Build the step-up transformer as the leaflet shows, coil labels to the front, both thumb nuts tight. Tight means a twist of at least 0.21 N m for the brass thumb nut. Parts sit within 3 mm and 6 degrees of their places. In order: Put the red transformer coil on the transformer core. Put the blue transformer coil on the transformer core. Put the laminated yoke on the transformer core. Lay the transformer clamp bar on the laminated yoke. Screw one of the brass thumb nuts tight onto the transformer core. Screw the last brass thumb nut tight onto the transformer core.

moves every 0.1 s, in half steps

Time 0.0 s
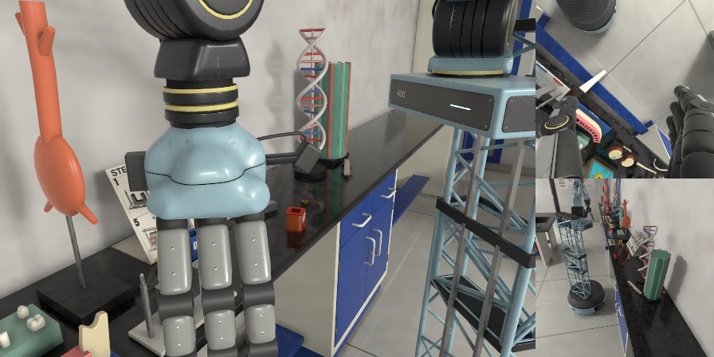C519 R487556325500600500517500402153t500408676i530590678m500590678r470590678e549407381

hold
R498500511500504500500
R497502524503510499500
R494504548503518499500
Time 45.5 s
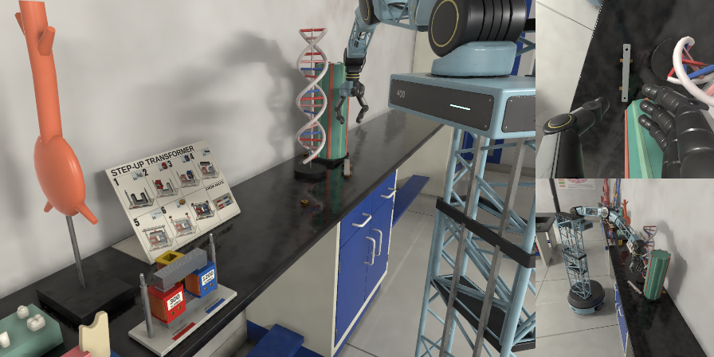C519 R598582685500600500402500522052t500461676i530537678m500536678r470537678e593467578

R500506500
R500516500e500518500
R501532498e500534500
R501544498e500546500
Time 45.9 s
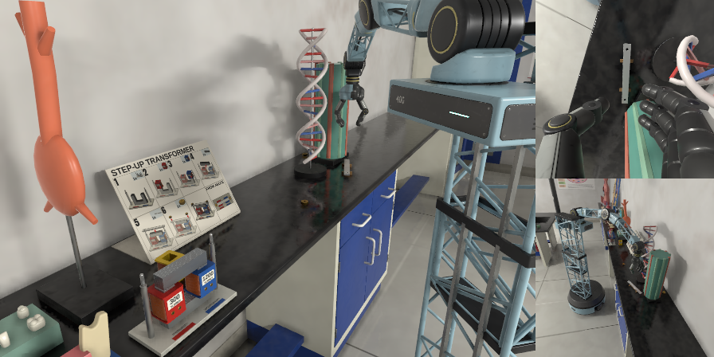C519 R598587684500600500402500522052t500461676i530537678m500536678r470537678e593471578

R500552500e500552500
R498560499e499558502
R498556499e499554502
R500548500e500548500
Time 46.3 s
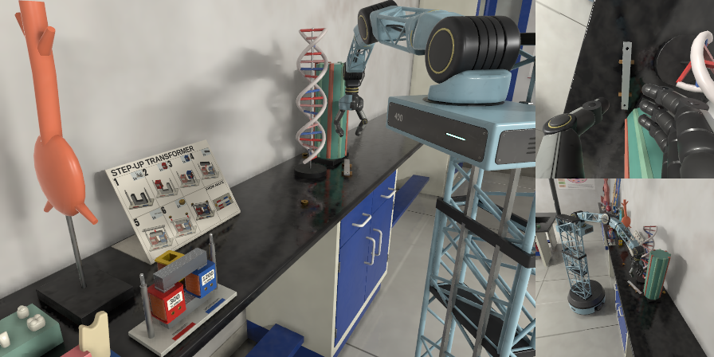C519 R598598685500600500402500522052t500461676i530537678m500536678r470537678e593482578

R500544500e500546500
R501546498e500546500
R500544500e500544500
R500544500e500544500
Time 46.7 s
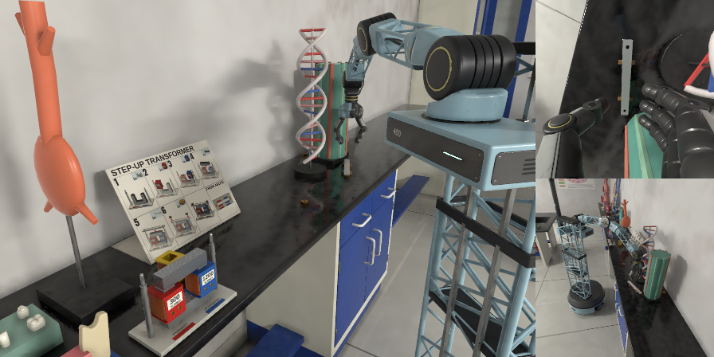C519 R598607685500600500402500522052t500461676i530537678m500536678r470537678e593491578

R501542498e500542500
R501540498e500540500
R500540500e500540500
R498536499e500538500
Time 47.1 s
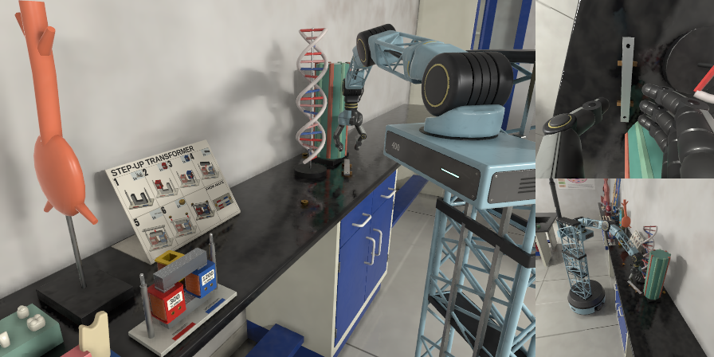C519 R598616685500600500402500522052t500461676i530537678m500536678r470537678e593500578

R500530500e501534498
R501520498e499526497
Re498512499
hold
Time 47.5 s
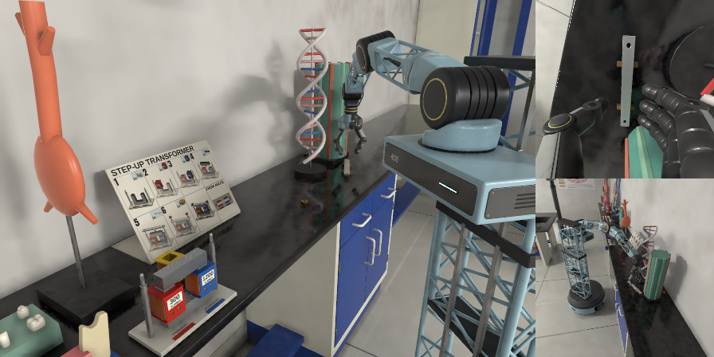C519 R598619685500600500402500522052t500461676i530537678m500536678r470537678e593505578

hold
hold
hold
R498514499500498500500
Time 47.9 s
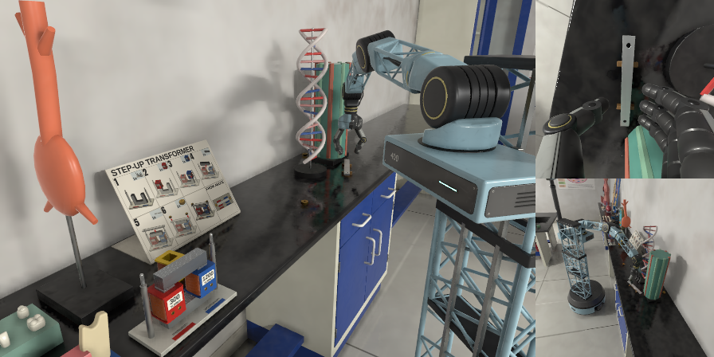C519 R598619685500600500402500522052t500461676i530537678m500536678r470537678e593505578

R496530500
R496554500
R494566501500498500500
R496570500
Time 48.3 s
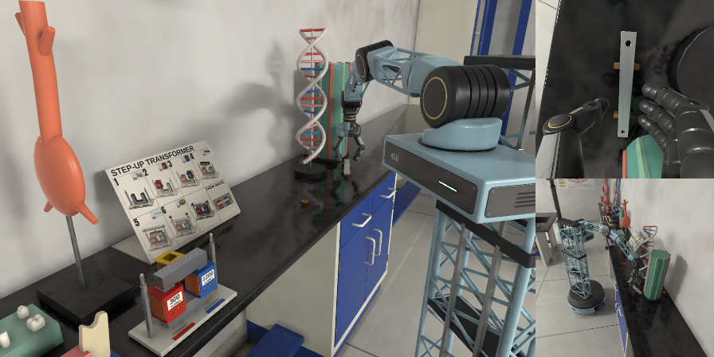C519 R597630685500600500402500520052t500461676i530537678m500536678r470537678e593512579

R497562501
R500548500
R501536498
R500518500
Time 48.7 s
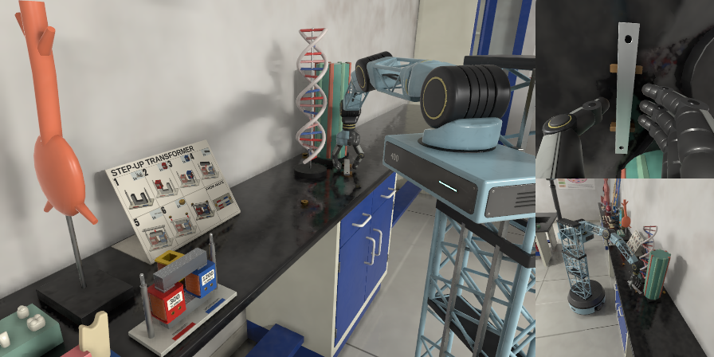C519 R597640685500600500402500520052t500461676i530537678m500536678r470537678e594521580

R500508500
hold
R501500498
Rt500502500i500498500m500498500r500498500
Rt500505500i500494500m500494500r500495500
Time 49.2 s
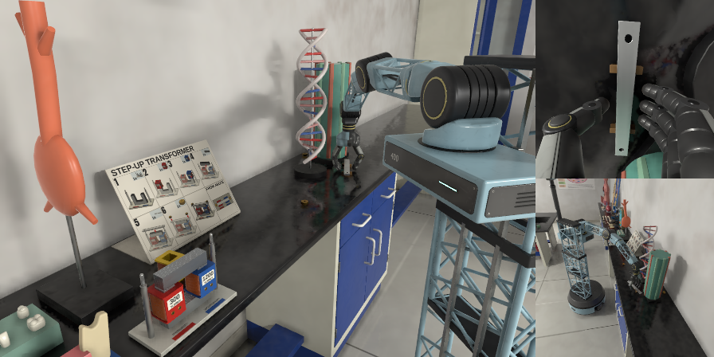C519 R597640685500600500402500520051t500461676i530537678m500536678r470537678e594522580

Rt500509500i500491500m500491500r500491500
Rt500511500i500489500m500489500r500489500
Rt500512500i500489500m500488500r500488500
Rt500512500i500489500m500488500r500488500
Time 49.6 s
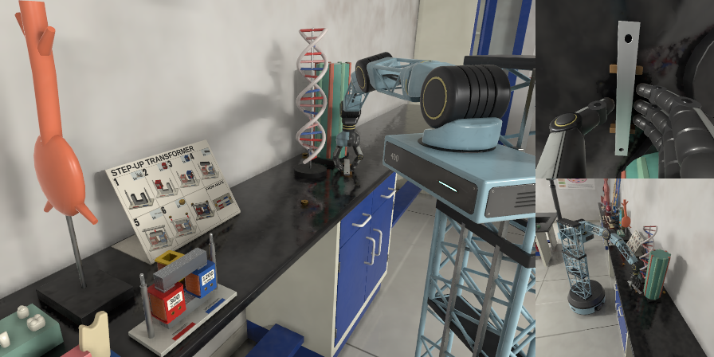C519 R597640685500600500402500520029t500472676i530525678m500524679r470525678e594522580

Rt500510500i500494500m500494500r500495500
Rt500499500i500498500m500499500
Rt500509496i500496498m500494497r500495498
Rt500518492i500491496m500489495r500490496
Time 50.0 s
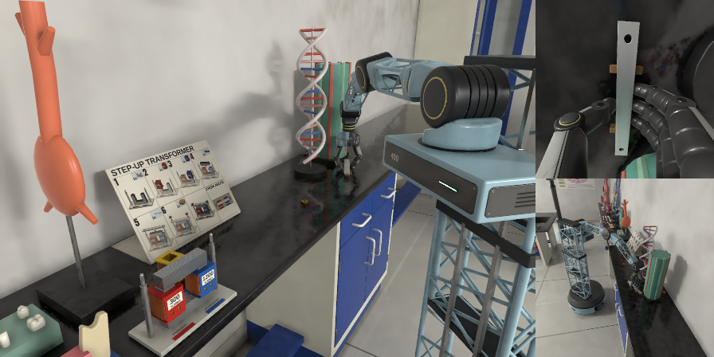C519 R597640685500600500402500520022t500476676i530521678m500520679r470521678e594522580

R500498500t500525489i500488495m500486495r500487495
R500488500m500486495
R500476500i500488496
R500460500
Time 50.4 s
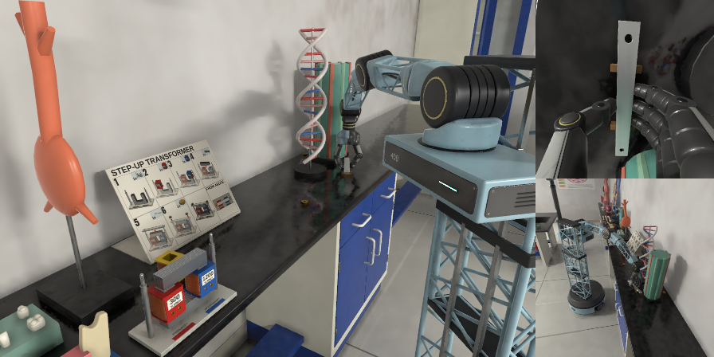C519 R597637685500600500402500520020t500477675i530520678m500520678r470520678e594520580

R501452498
R501456498
R500464500
R498480499
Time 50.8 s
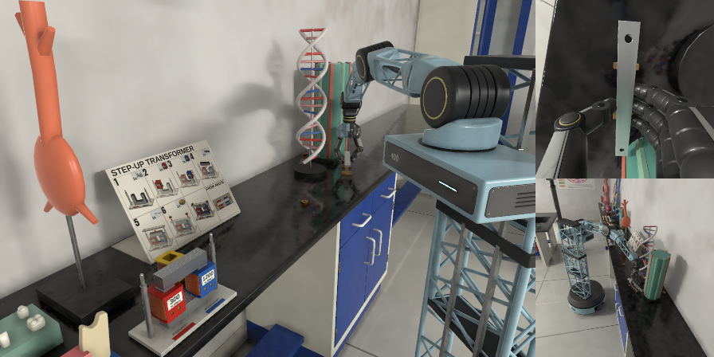C519 R597629685500600500402500520020t500477675i530520678m500520678r470520678e594513579

hold
hold
hold
R504486490
R505472480
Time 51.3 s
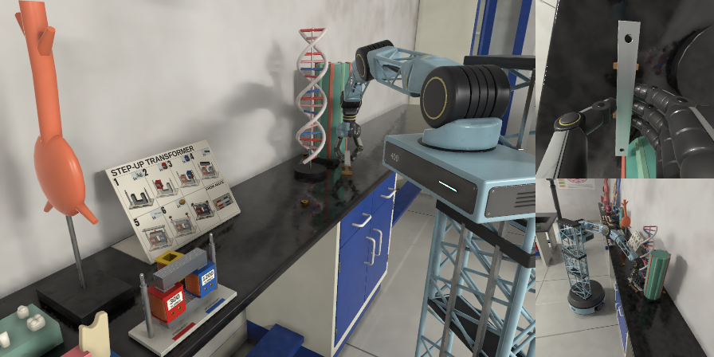C519 R597628684500600500402500520020t500477675i530520678m500520678r470520678e593511579

R503466457
R497474432
R490480414500502500500
R481482401499504502500
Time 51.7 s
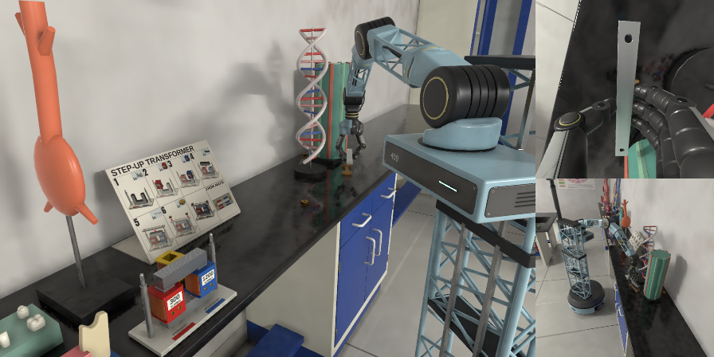C519 R597623672500600501402500520020t500477675i530520678m500520678r470520678e590491574

R475484393497504501500e463400458
R464486383498504499500
R454486377498504499500
R448486376498506499500
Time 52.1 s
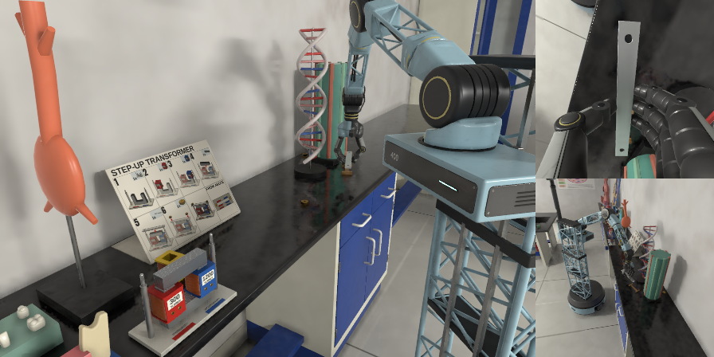C519 R590620649500600501403499523020t500477675i530520678m500520678r470520678e582471565

R447486377497506501500
R443486380497506501500
R441486379
R439484379498504499500
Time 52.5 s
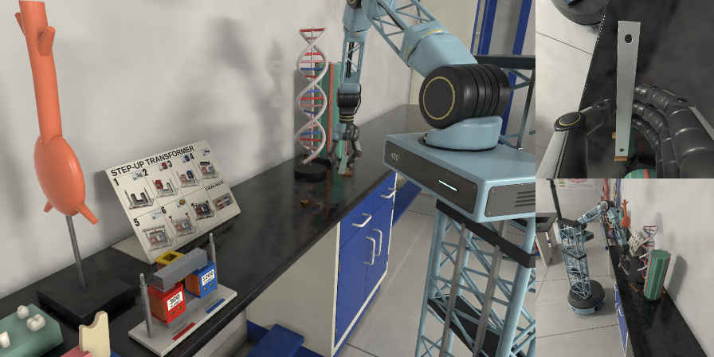C519 R579618624499600501404499527020t500477675i530520678m500520678r470520678e576456554

R437486381498506499500
R435486384498506499500
R435486384497506501500e451456439
R433484385e452458437
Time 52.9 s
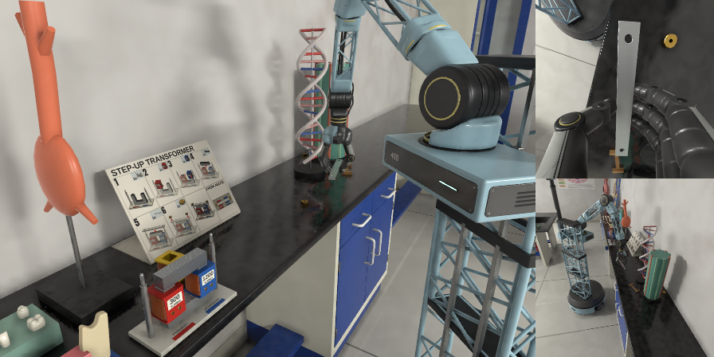C519 R567615600500600501405499531020t500477675i530520678m500520678r470520678e567445542

R431484384498504499500e455460436
R431484384498506499500e456462435
R431484384498506499500e455466432
R430484386497506501500e456468428
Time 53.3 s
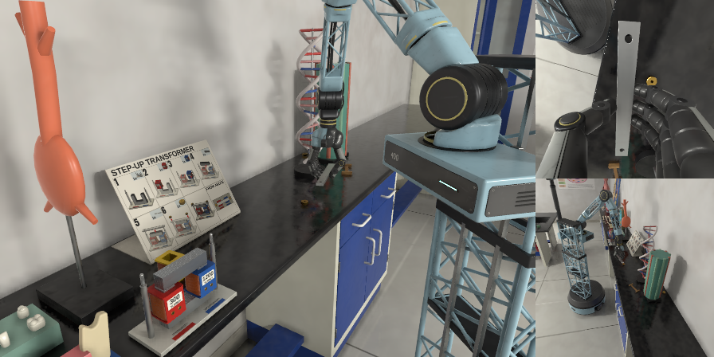C519 R553611577500600501406500535020t500477675i530520678m500520678r470520678e558437528

R429484387497504501500e457472426
R429484387498506499500e456474423
R427484386498506499500e455474420
R427484386500506500500e456476416
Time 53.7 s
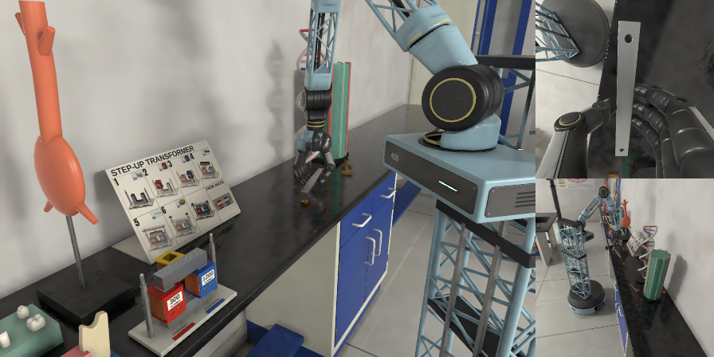C519 R538608553500600500408500538020t500477675i530520678m500520678r470520678e549431512

R428484389499504502500e460478414
R429484390497504501500e471480421
R430484393498504499500e485480434
R428484392500506500500e492480441
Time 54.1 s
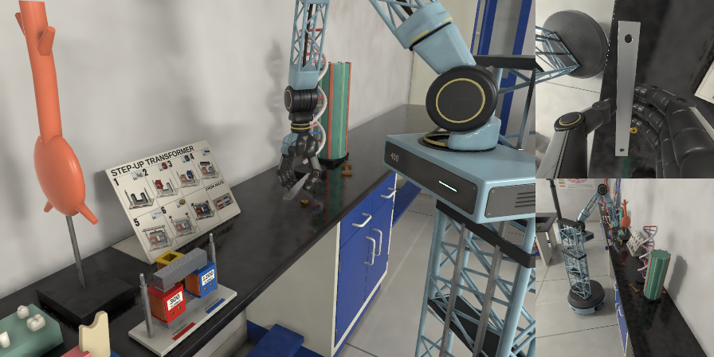C519 R524605531500600500409500542020t500477675i530520678m500520678r470520678e543427496

R427484391499506502500e493482444
R423482389499506502500e493486444
R425484390498506499500e493490446
R426484392e495492452
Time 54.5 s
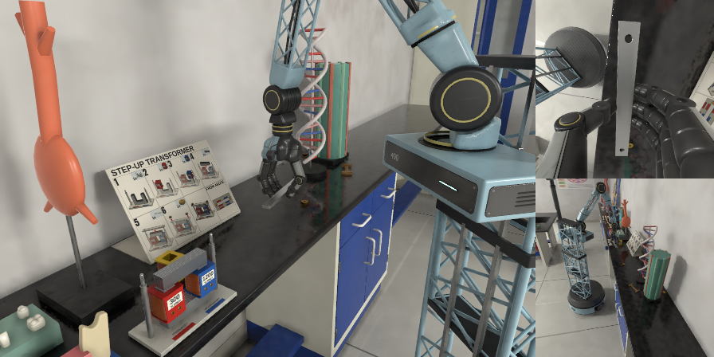C519 R509602509500600501411500545020t500477675i530520678m500520678r470520678e540424483

R426484395499506502500e492494453
R426484395499506502500e485496441
R427486393497506501500
R426486392498506499500
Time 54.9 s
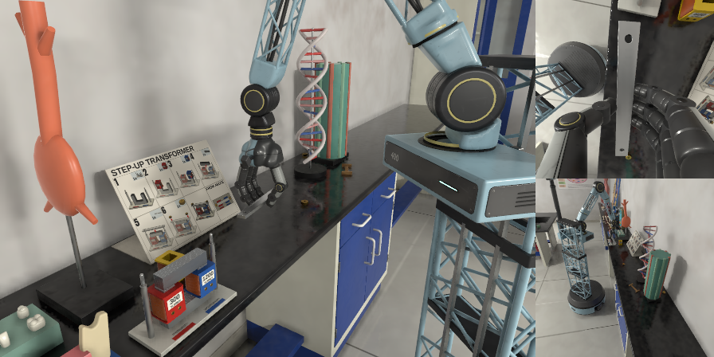C519 R494599487500600500413500549020t500477675i530520678m500520678r470520678e537423470

R425486394500506500500
R424486391499504502500
R422486390499504502500
R422488390499506502500
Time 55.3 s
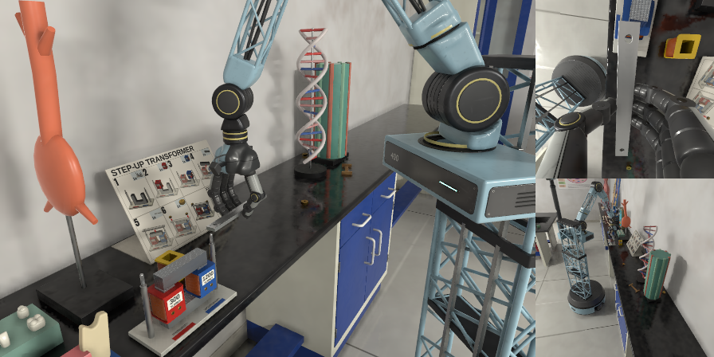C519 R479596465500600500414500552020t500477675i530520678m500520678r470520678e533425455

R422490390500506500500
R422492390500506500500
R421492392499506502500
R427498398
